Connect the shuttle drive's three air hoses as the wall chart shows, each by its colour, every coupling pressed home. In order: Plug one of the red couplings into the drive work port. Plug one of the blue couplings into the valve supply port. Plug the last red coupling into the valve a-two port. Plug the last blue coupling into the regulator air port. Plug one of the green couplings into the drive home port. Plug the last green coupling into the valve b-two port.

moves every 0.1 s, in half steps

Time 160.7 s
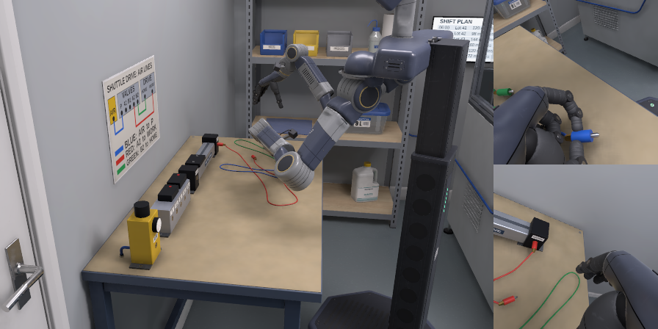C521 R521617715500600500416500554096t515488623i521606624m504606625r487607622l472604602e580619662 L544669655529593477450495414000t516464607i526443607m506457565r491460558l479460553e534630573

L486458479500478500500t503487492i495511493m500499498l500499498
L476470468498468500500m500499498r499499499
L474480465498466500500t505486491i497512492l500499499
L474486465498464498500t504483489i503515490m500499499r499498499
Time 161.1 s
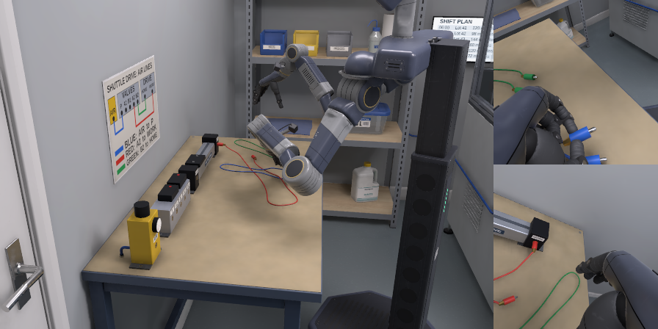C521 R521617715500600500416500554096t515488623i521606624m504606625r487607622l472604602e580619662 L539663648534593484472494404000t518464606i519442608m506456563r490459556l478458551e538630564

L472488465498464498500t503483490
L472488465498464500500t502488493i502511493m500499499
L474488465498464500500
L474488465498464500500e537500468
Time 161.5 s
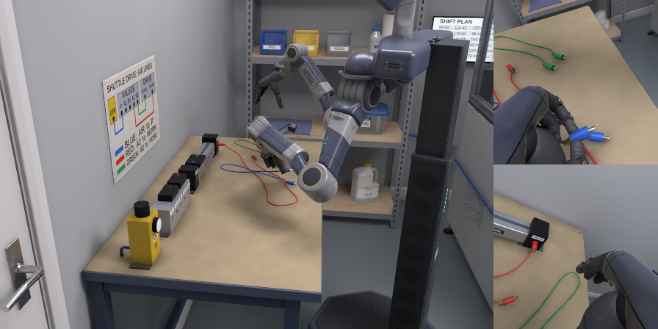C521 R521617715500600500416500554096t515488623i521606624m504606625r487607622l472604602e580619662 L532661641538592494500493400001t518464606i518442607m506455562r490457556l478458551e548632556

L474488465500464498500e537498470
L474488465498464498500
L474486465498464500500
L474488465498466500500
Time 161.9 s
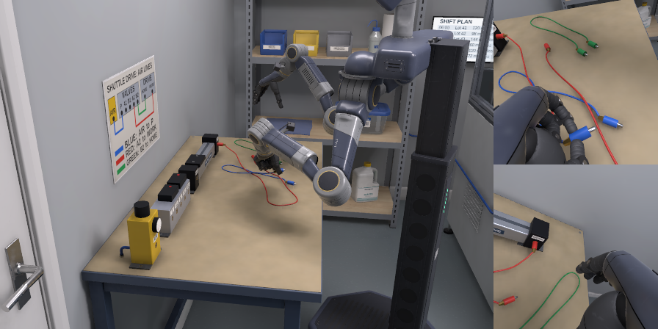C521 R521617715500600500416500554096t515488623i521606624m504606625r487607622l472604602e580619662 L526658633539592504528492404001t518464606i518442607m506455562r490457556l478458551e558632550

L474488467498466500500
L474488465498464500500
L476488464498464500500
L476490464498464500500
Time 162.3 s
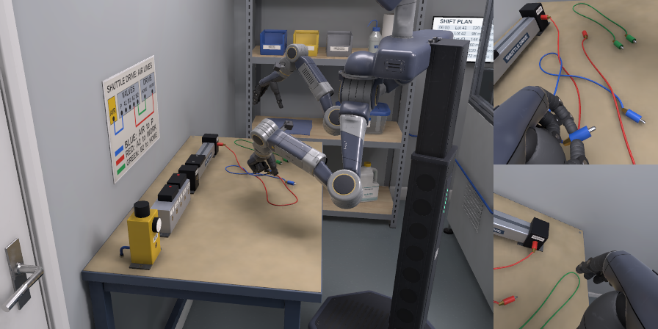C521 R521617715500600500416500554096t515488623i521606624m504606625r487607622l472604602e580619662 L520656626537592512550491414001t518464606i518442607m506455562r490457556l478458551e566633547

L474490465500464498500
L476492466500466498500
L476492468498468500500e530524521
L477492470498468500500e532558573
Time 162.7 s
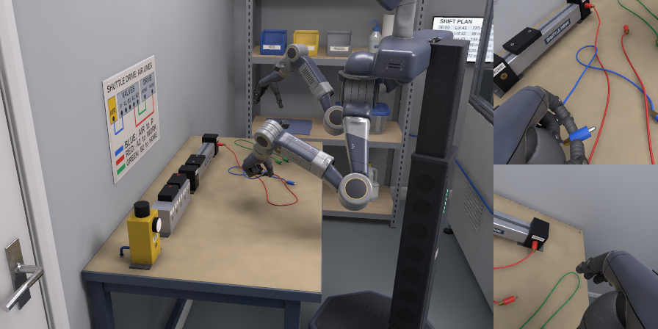C521 R521617715500600500416500554096t515488623i521606624m504606625r487607622l472604602e580619662 L513654618533592522573490433001t518464606i518442607m506455562r490457556l478458551e573636549

L478494468498466500500e528564594
L478496466498464498500t502485492i503514492m500500501e520544576
L476496464498464498500t502482490i503517490e510528559
L476496464500466500500t502483490i503516490e506522552
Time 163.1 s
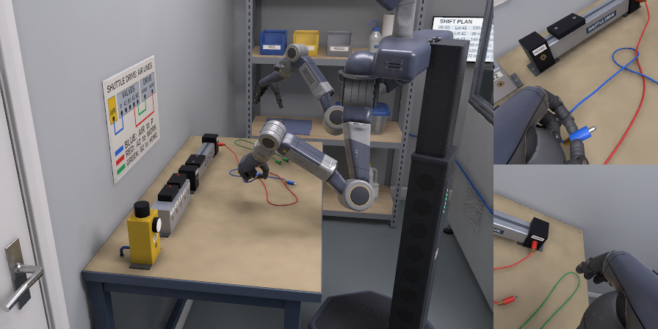C521 R521617715500600500416500554096t515488623i521606624m504606625r487607622l472604602e580619662 L507654610526592530589489455001t518464606i519442608m506455563r490457556l478458551e578646567

L476496466500466500500t502482489e503518546
L476496466498464498500t502487492i502513492m500500499r500499499e499514542
L476498466498464500500t502488493i501512493e498510538
L476500466500464500500e497510532
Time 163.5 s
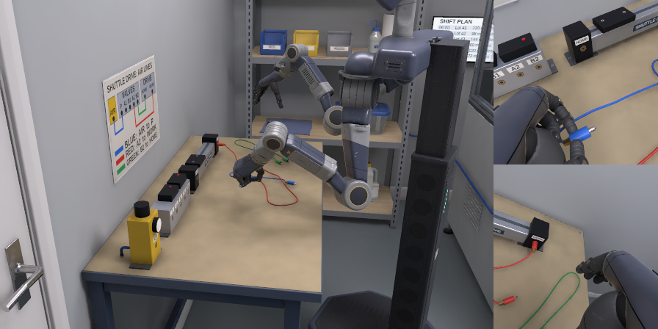C521 R521617715500600500416500554096t515488623i521606624m504606625r487607622l472604602e580619662 L501653603518591536598488482001t518464606i518442608m506455562r490457555l478458551e579650576

L476500466500464500500e495506529
L476500466498464500500e495504525
L476500466500464498500m500500501e494502519
L476502466500464498500e495502507
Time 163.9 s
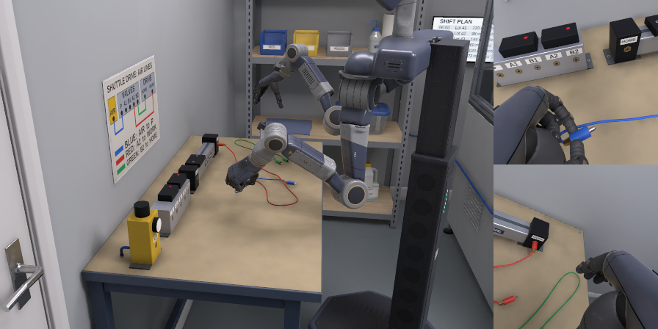C521 R521617715500600500416500554096t515488623i521606624m504606625r487607622l472604602e580619662 L494654595508591540599487509001t518464606i518442608m506455562r490457555l478458551e578651582

L476502466500464500500
L476502466500464500500
L476504466500464500500
L476506466500462500500
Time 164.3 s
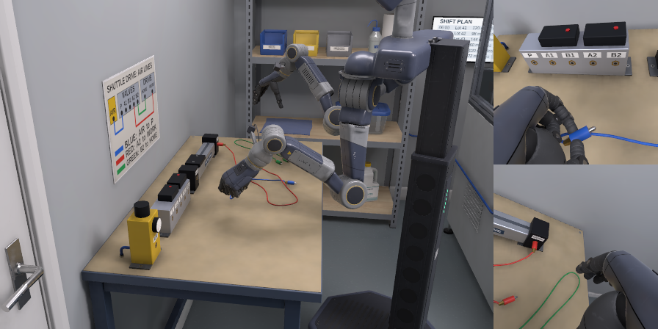C521 R521617715500600500416500554096t515488623i521606624m504606625r487607622l472604602e580619662 L488655587497591542592486536001t518464606i518442608m506455563r490457555l478458551e577651582

L476506466500462500500
L476506466500464500500
L476506466500464500500
L476506468500464498500
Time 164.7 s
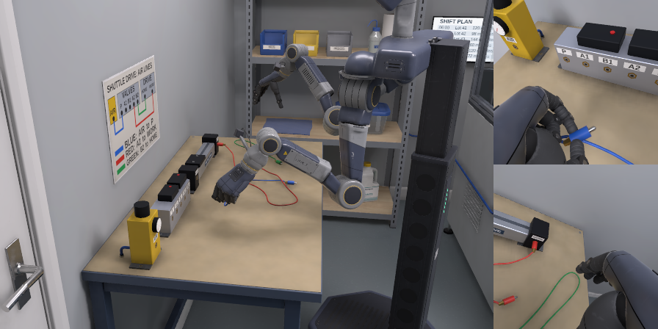C521 R521617715500600500416500554096t515488623i521606624m504606625r487607622l472604602e580619662 L482657580486591540578485561001t518464606i518442608m506455563r490457555l478458551e575651581

L476506468500464498500
L476506468500464500500
L476508468500464500500e482494482
L476506466500464500500
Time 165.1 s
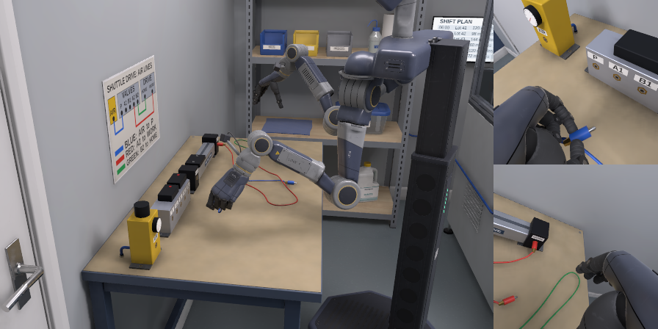C521 R521617715500600500416500554096t515488623i521606624m504606625r487607622l472604602e580619662 L476659573478591536561484578001t518464606i518442608m506455563r490457555l478458551e571650578

L476506466500464500500
L476506468500464500500
L477506470500464500500
L477506470500464500500
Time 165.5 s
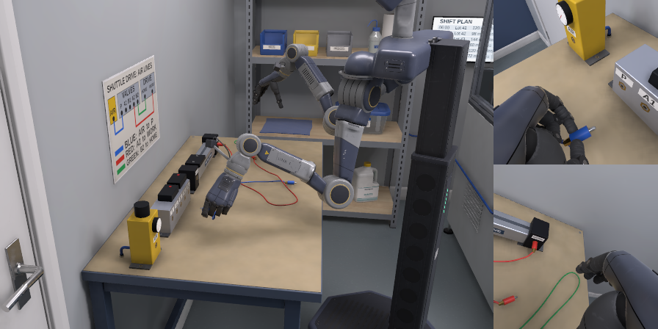C521 R521617715500600500416500554096t515488623i521606624m504606625r487607622l472604602e580619662 L469661565468591528534483593001t518464606i518442608m506455563r490457555l478458551e565648575

L477508472500468500500
L478510478500474500500
L479516488500484500500
L479520496500492500500
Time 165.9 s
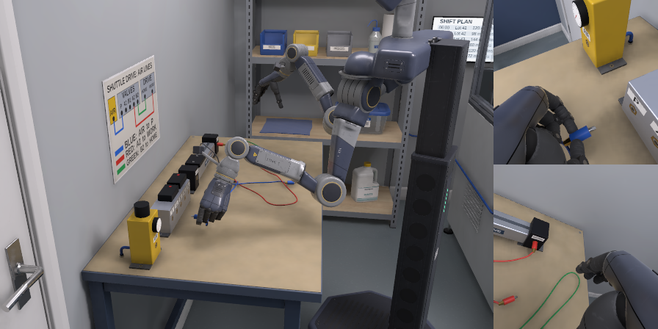C521 R521617715500600500416500554096t515488623i521606624m504606625r487607622l472604602e580619662 L464664561465591523518483597001t518464606i518442608m506455563r490457555l478458551e559645573

L490512501
hold
L502498500500500500500
L502498500
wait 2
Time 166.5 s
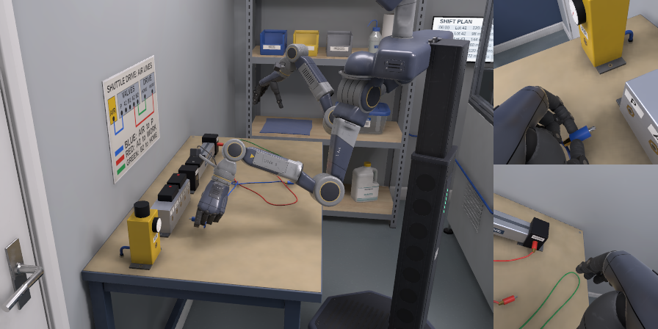C521 R521617715500600500416500554096t515488623i521606624m504606625r487607622l472604602e580619662 L462665560465591522517483597001t518464606i518442608m506455563r490457555l478458551e558645573

L484496502500502496500e476484484
L466496502499504492500
L460496500499504492500t502487493i503513492
L466496504499504494500t502485492i503514491
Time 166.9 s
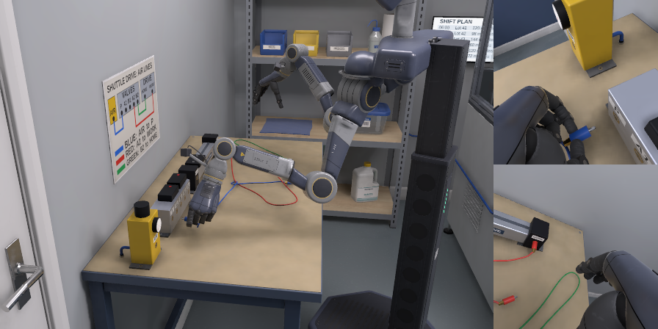C521 R521617715500600500416500554096t515488623i521606624m504606625r487607622l472604602e580619662 L457665561469592523518482597001t518464606i518442608m506455563r490457555l478458551e551641570

L474496503500502496500
L480496504
L486496503500498500500t501488494i502512493
L490496503500496500500
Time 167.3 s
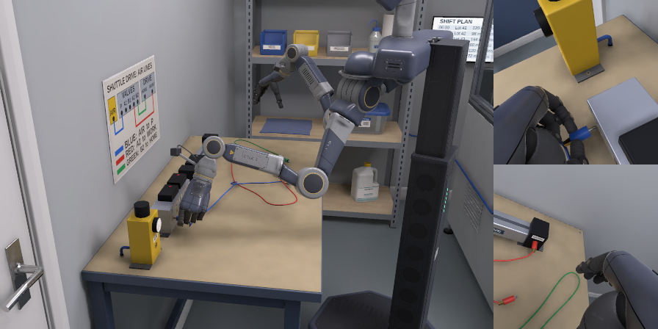C521 R521617715500600500416500554096t515488623i521606624m504606625r487607622l472604602e580619662 L451665562472593523518482597001t518464606i518442608m506455563r490457555l478458551e545637569

L494498501500496500500
L496498502
L496496502498498500500t502485491i503514491
Lt503482489i504517489
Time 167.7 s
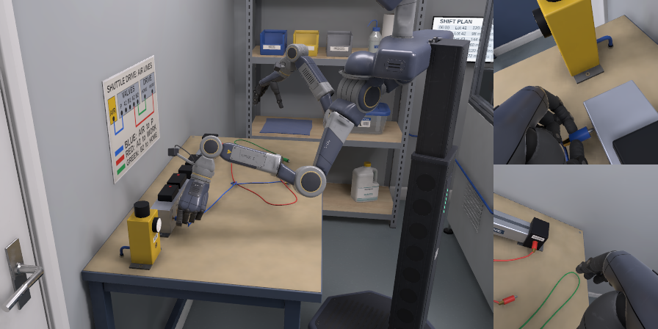C521 R521617715500600500416500554096t515488623i521606624m504606625r487607622l472604602e580619662 L450665562472593522516482597001t517464606i518442608m506455563r490457555l478458551e544636570

L498498502500498500500t503480487i504519487
L498498502t504478485i505521484
L498496500t505475483i506523482
L496496500t505474482i506524481
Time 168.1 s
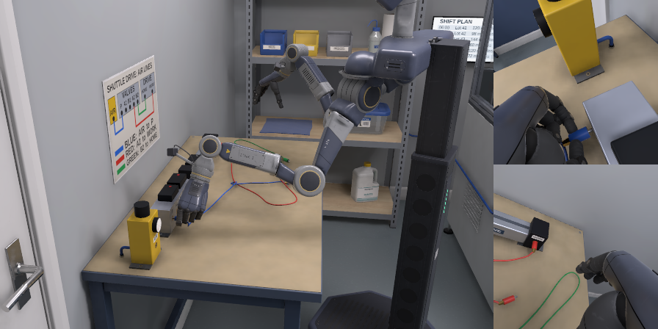C521 R521617715500600500416500554096t515488623i521606624m504606625r487607622l472604602e580619662 L449665562472593521514482597001t517464606i518442608m506455563r490457555l478458551e543636570

L494496503500496500500
L490496503500494500500t505474481
L484496504498494500500
L482496504498492500500
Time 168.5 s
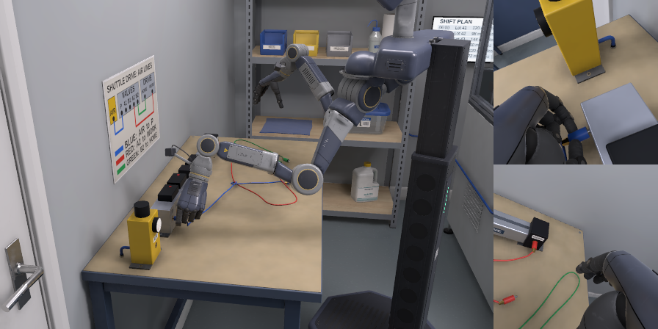C521 R521617715500600500416500554096t515488623i521606624m504606625r487607622l472604602e580619662 L449665562472594521511482598000t516463605i518442608m506455563r490457555l478458551e541635570

R500500500 L480494504500492500500
L479492506500492500500
L477494507
L480496504
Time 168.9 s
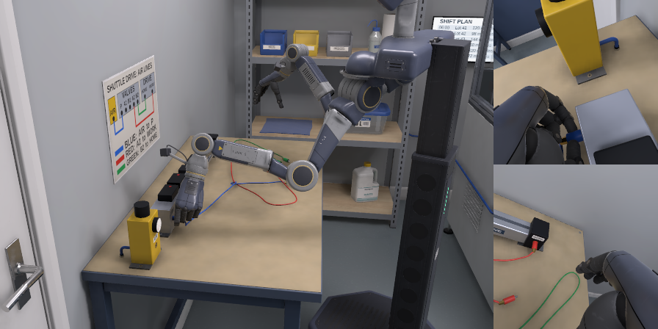C521 R521617715500600500416500554096t515488623i521606624m504606625r487607622l472604602e580619662 L447665562472594518504482598000t514463605i518441608m506455563r490457555l478458551e538633571

L486496503500506504500
L492496501500510504500
L496496500500512504500
L500496500498512504500
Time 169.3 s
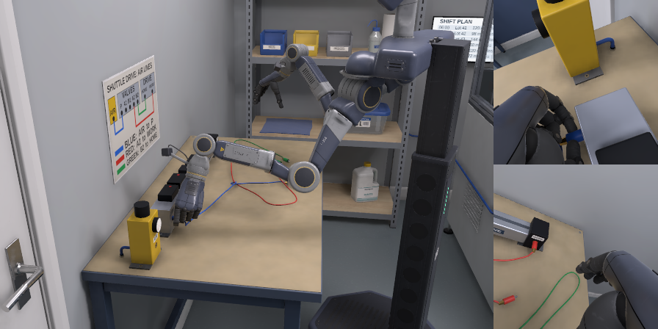C521 R521617715500600500416500554096t515488623i521606624m504606625r487607622l472604602e580619662 L447665562471594520509482598000t514463605i518441608m506455563r490457555l478458551e540634571

hold
hold
L502498500500500500500
hold
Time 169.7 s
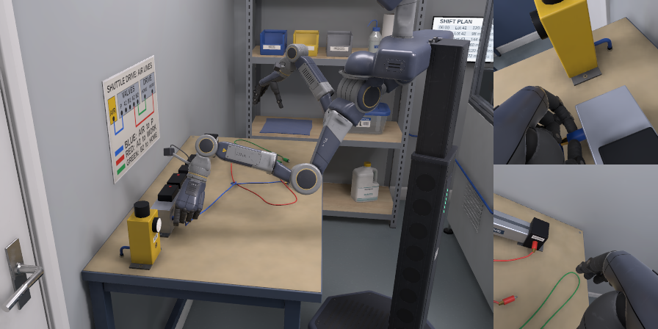C521 R521617715500600500416500554096t515488623i521606624m504606625r487607622l472604602e580619662 L447665562471594520512483598000t515463605i518442608m506455563r490457555l478458551e541635570

hold
hold
L502498500
Lt506475482
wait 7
R521498512498510502500 L500496500t503485491i503515491
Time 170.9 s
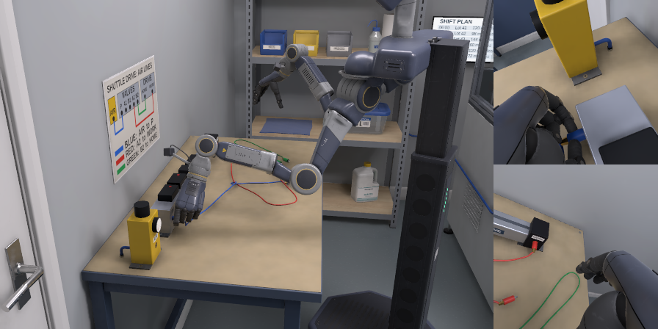C521 R521617715500600500416500555096t515488623i521606624m504606625r487607622l472604602e580619662 L447665562471594520512483598000t515463605i518442608m506455563r490457555l478458551e541635570

R539498524496520504500 L498496500t500499499i500502499
R554500532495526507500 Lt500501500i500499500
R562500538495530507500 L498496502500502500500t500502500i499498500
R567500541495534507500 Lt501503501i500497500
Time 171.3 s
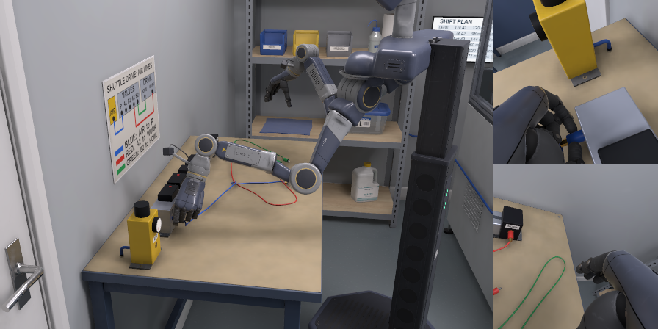C521 R533617723495600497430499571096t515488623i521606624m504606625r487607622l472604602e582622663 L447665562471594520512483598004t515466606i518439608m506455563r490457555l478458551e540635570

R569500543493536507500 L502494502t501505501i499496499m500501502r500501502l500501501
R571500543493536507500e502504504 L516476500t502505500m500502506r500501504l500502504
R571498543495536507500 L529458505500504502500t502503500i500498500m500502507r500502507l501503504
R571498541495536507500 L538462538500510502500m500501507r500501504l501501505
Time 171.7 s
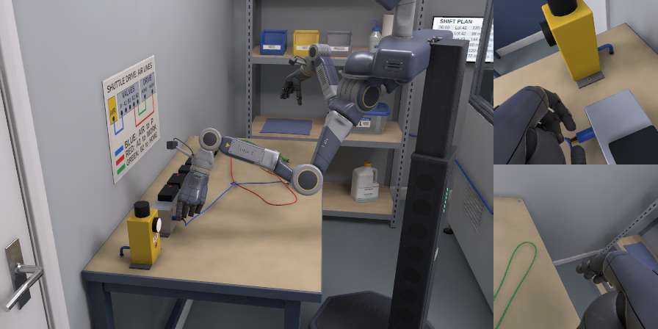C521 R546617731488599494450499586096t515488623i521606624m504606625r487607622l472604602e583624664 L449660562471593521514483598010t517471606i518436607m506457568r490458560l478460554e542635570

R569500539495534507500 L542476572498516502500m500500505
R560500538497530506500 L544484592496520502500r500500502l500500503
R552500533499526506500 L545486598496522502500m500499502e520520518
R541500524498522504500 L545486598498522500500r500500502l500500502e516514516
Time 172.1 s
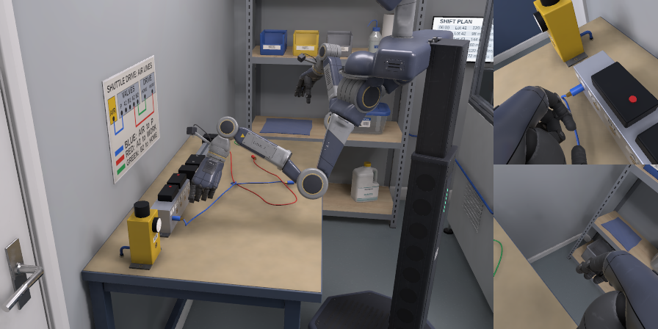C521 R560617740481598495474500596096t515488623i521606624m504606625r487607622l472604602e583625667 L460656584473593523530485594010t517471606i518436608m506456574r490459563l478461558e547640574

R530500517498516504500 L545488596498522500500m500500501r500500502e512512521
R517500508 L545488596498522502500e510512521
R508498503500502500500 L545488598498522502500e506510521
L545490598498520502500r500501501e502506522
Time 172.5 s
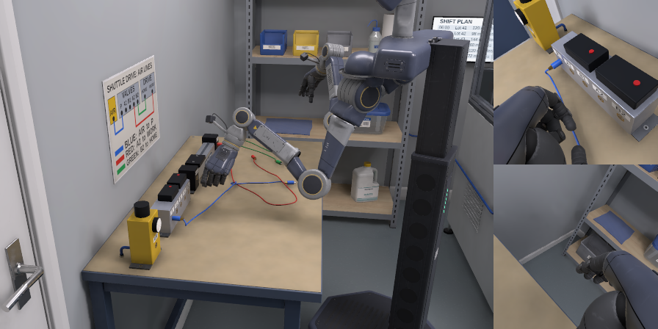C521 R562617741480598496479500598096t515488623i521606624m504606625r487607622l472604602e583625668 L468653603475593525543487589010t517471606i518436608m506457574r490459565l478461559e550643579

R502500500 L545494598498520502500e500504522
L547496598498522502500e498504522
L547496598498522504500e497502525
L545500598498522502500e493502525
